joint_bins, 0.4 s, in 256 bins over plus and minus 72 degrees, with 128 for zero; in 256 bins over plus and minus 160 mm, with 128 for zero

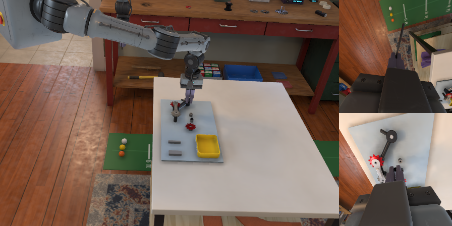R joints 73 39 -93 64 -72 -6 60, 559 -334 97, 0 1 -100, 81 -59 -1, 7. L joints 74 31 -88 67 -78 -10 152, 568 246 129, 0 0 -100, 47 -88 0, 3. Torso joints 525. Base. Camera -372 -1293 984, 53 61 -59, 79 -61 7

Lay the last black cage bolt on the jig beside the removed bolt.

125 124 126 115 133 131 120 0 128 128 128 128 128 128 128 0 128 128 128 128
